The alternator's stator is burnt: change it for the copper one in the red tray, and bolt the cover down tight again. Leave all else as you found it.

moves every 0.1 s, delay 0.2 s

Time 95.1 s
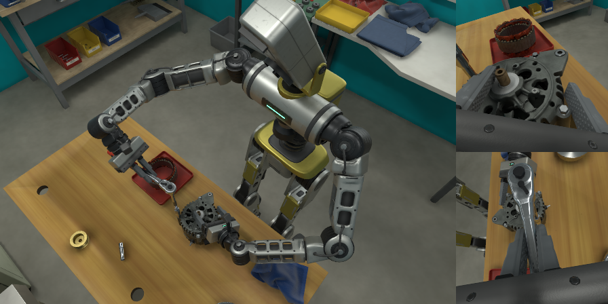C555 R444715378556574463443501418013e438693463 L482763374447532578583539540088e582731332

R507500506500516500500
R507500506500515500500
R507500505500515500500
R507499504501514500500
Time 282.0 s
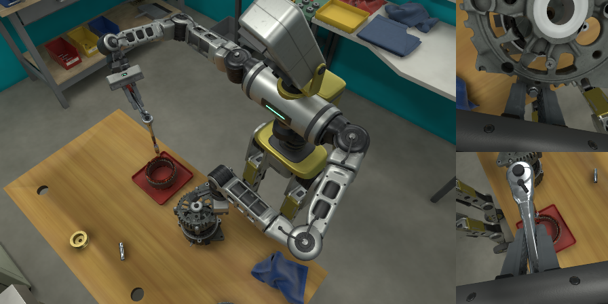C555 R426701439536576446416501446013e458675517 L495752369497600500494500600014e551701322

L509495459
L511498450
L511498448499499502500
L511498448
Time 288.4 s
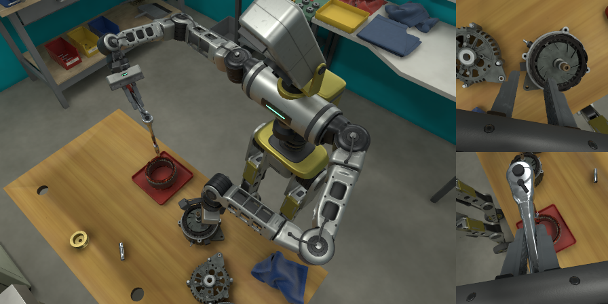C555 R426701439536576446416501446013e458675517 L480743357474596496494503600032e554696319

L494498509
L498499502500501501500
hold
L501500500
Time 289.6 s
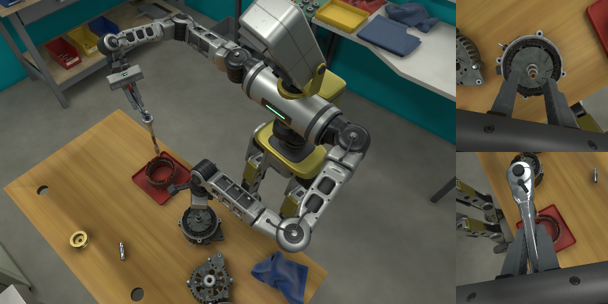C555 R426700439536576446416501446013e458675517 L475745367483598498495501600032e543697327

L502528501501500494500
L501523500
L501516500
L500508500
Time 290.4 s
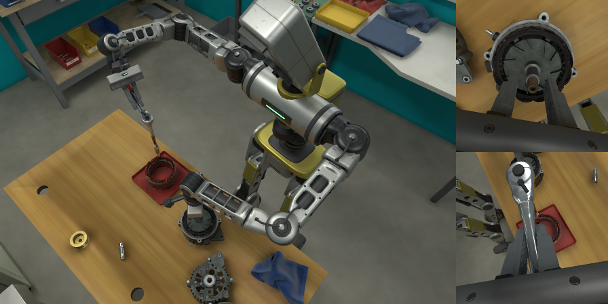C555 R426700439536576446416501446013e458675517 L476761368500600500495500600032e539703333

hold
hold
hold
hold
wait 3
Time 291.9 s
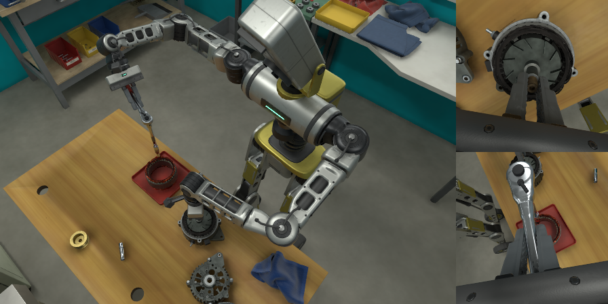C555 R426701439536576446416501446013e458675517 L476760368500600501495499600012e539703332

L500484501
hold
hold
hold
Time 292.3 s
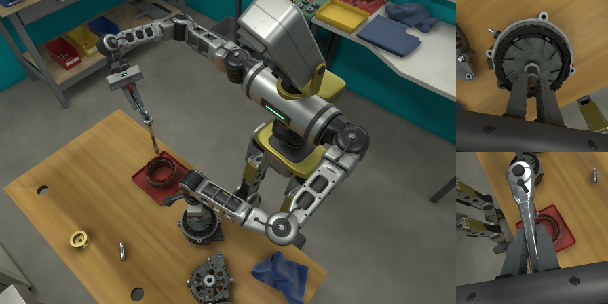C555 R426701439536576446416501446013e458675517 L476757368500600500495500600012e538701332

L500487500
L500480500
L500475501
L500474501
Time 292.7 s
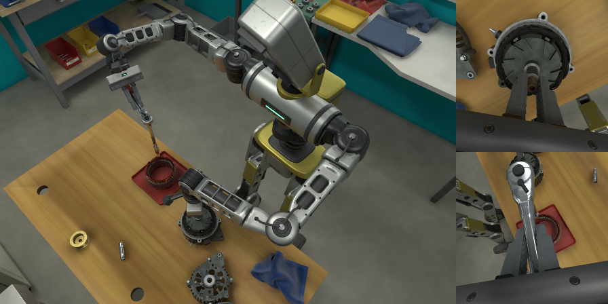C555 R426701439536576446416501446013e458675517 L476755368501600500495500600012e538700332

L501469500
L501464500
L500460500
L500460501
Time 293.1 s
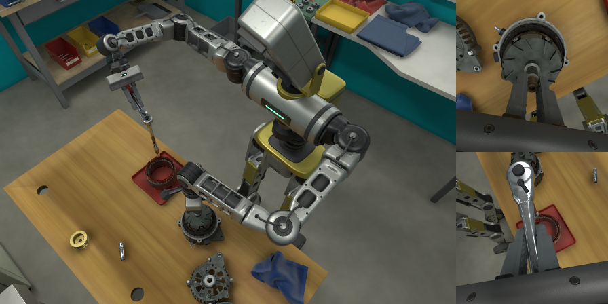C555 R426701439536576446416501446013e458675517 L476746368500600500495500600012e537697331

L504466500
L511475499
L527484495e517491483
L542489492e529491475
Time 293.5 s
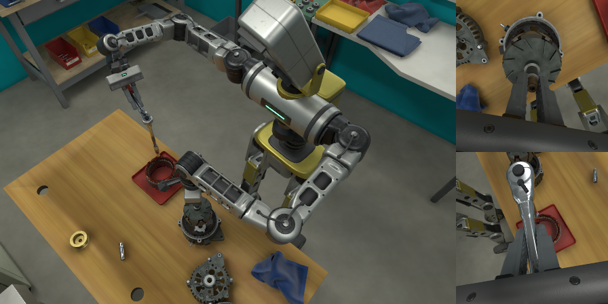C555 R426701439536576446416501446013e458675517 L476735368500600500496500600012e537690330

L552492491e535493474
L553493492e537497477
L550493492e538498480
L547493493e538499483
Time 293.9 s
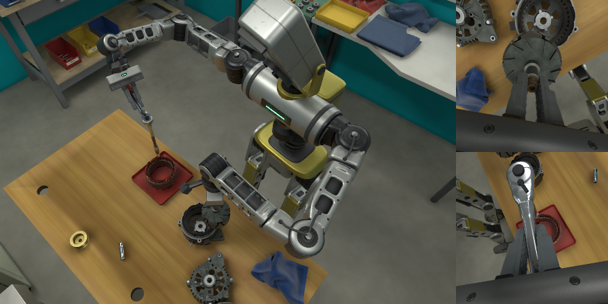C555 R426701439536576446416501446013e458675517 L492732365500600500495500600012e548688320

L540495494e533498487
L533499495e528499491
L527512496e527507494
L523527497e526514497
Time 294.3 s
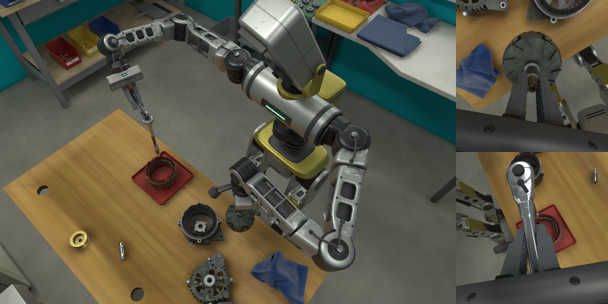C555 R426701439536576446416501446013e458675517 L514733362500600500495500600012e564689313

L515538498e518517501
L505539500e510519503
L500531501e504516504
L500520501e501510504
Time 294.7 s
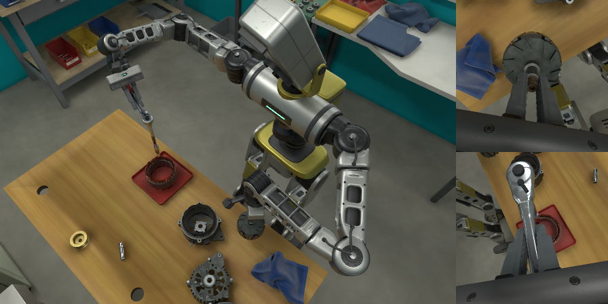C555 R426700439536576446416501446013e458675517 L522748360500600500495500600012e575695312

L501512501e500504502
L501506501e499501501
L500500501e499501501
Le499499500
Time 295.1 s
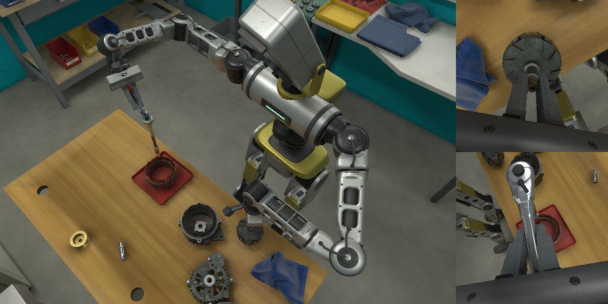C555 R426700439536576446416501446013e458675517 L522760360500600500495500600012e577701314

hold
hold
L501494501
L501495500
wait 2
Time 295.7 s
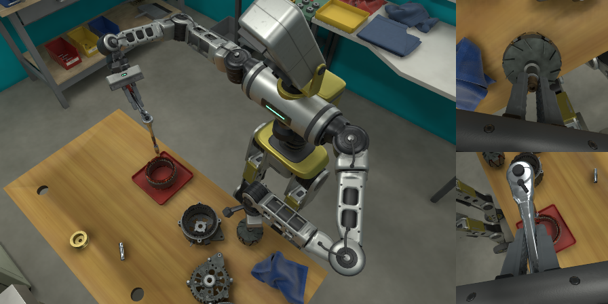C555 R426701439536576446416501446013e458675517 L522761360500600500495500600012e577702314

L500502501500500500520
hold
hold
hold
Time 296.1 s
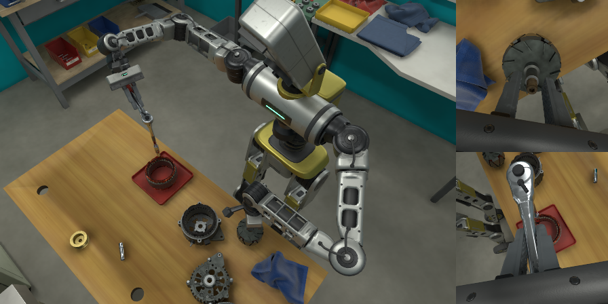C555 R426700439536576446416501446013e458675517 L522761360499600500495500600032e577702314

hold
hold
L501492500
L500483500
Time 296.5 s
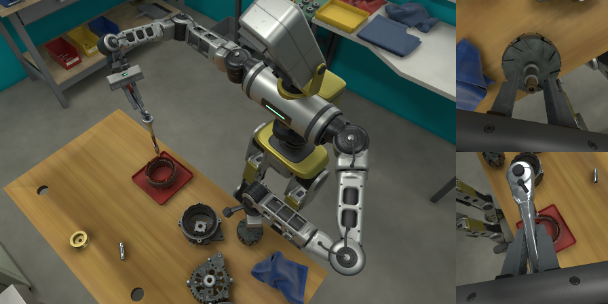C555 R426701439536576446416501446013e458675517 L522762360500600500495500600032e577702314

L492476501499501502500
L482473502498503505500e485486498
L469475505498504508500
L458481507498505510500
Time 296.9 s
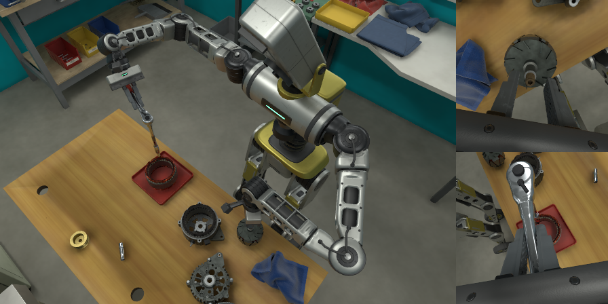C555 R426701439536576446416501446013e458675517 L519754361497600499497501600032e576700313

L452486508498506509500
L451488508498505508500
L451489508499504508500
L452490508499504508500
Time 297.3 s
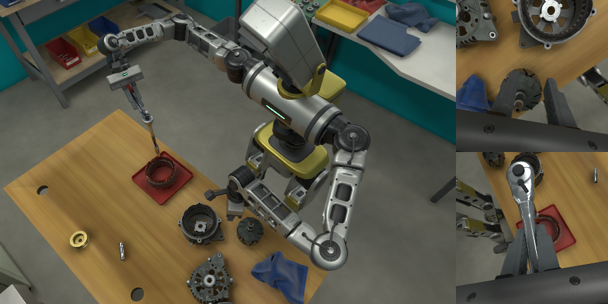C555 R426701439536576446416501446013e458675517 L501746364484599497504504600032e564696315

L455491508498504508500
L460492507498503507500
L470494505499503505500
L480495503500502503500
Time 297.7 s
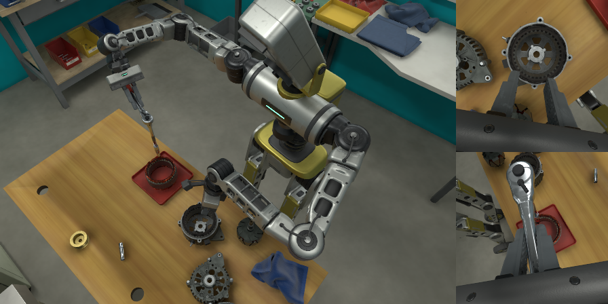C555 R426701439536576446416501446013e458675517 L483742367475597496509506599032e550695321

L490497501500501502500
hold
hold
L501500500
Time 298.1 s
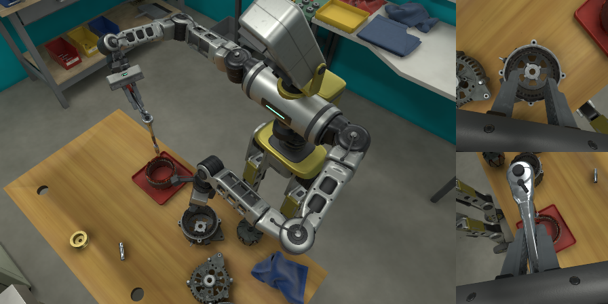C555 R426701439536576446416501446013e458675517 L473740368470595496512508599032e545694324

L501502501
L502508505500500497500
L503515510501500494500
L505526516502500490500
L508536521502500486500
